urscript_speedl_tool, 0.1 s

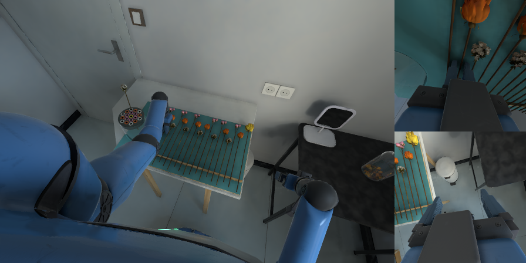R 364 654 242, 20 85 49, 93 0 -38, 94. L -188 809 595, -3 99 -10, 95 0 -31, 18. Base. Head 22 54. Camera 833, 0 81 59, 100 0 0

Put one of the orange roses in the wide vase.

speedl(in_tool([0.000, 0.000, 0.000, 0.00, 0.00, 0.00]), a=5) # right
rq_move(0) # right
speedl(in_tool([0.006, 0.007, -0.004, 0.00, 0.00, 0.00]), a=5) # left
rq_move(255) # left
set_base([0.000, 0.000, 0.00])
set_head([0.00, 0.00])
